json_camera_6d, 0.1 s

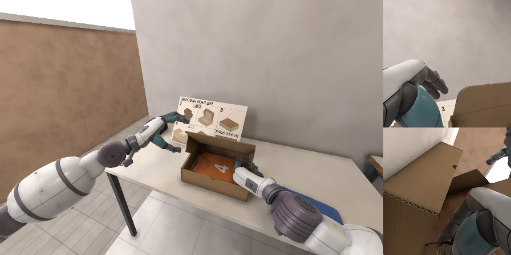R 231 154 600, 36 -28 89, -92 -23 31, 0, tips 22 39 152, 31 56 152, 7 57 153. L -43 30 587, 83 24 50, -25 97 -5, 98, tips 21 3 153, 30 -116 155, 6 -116 155. Base. Head 17 29. Camera 548, 0 -87 -49
{"right": {"position": [0.231, 0.154, 0.600], "rotation": [-0.116, 0.933, 0.340, -0.924, -0.227, 0.307], "gripper": 0.000, "thumb": [0.022, 0.039, 0.152], "index": [0.031, 0.056, 0.152], "middle": [0.007, 0.057, 0.153]}, "left": {"position": [-0.043, 0.030, 0.587], "rotation": [0.492, 0.085, -0.866, -0.252, 0.967, -0.048], "gripper": 0.098, "thumb": [0.021, 0.003, 0.153], "index": [0.030, -0.116, 0.155], "middle": [0.006, -0.116, 0.155]}, "base": [0.000, 0.000, 0.000], "head": [0.291, 0.510]}

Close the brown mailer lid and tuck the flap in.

{"right": {"position": [0.231, 0.154, 0.601], "rotation": [-0.118, 0.933, 0.341, -0.924, -0.228, 0.305], "gripper": 0.000, "thumb": [0.026, 0.064, 0.143], "index": [0.028, 0.042, 0.145], "middle": [0.007, 0.049, 0.148]}, "left": {"position": [-0.044, 0.040, 0.608], "rotation": [0.455, 0.012, -0.891, -0.230, 0.967, -0.105], "gripper": 0.097, "thumb": [0.021, 0.001, 0.153], "index": [0.030, -0.116, 0.154], "middle": [0.006, -0.116, 0.154]}, "base": [0.000, 0.000, 0.000], "head": [0.291, 0.510]}
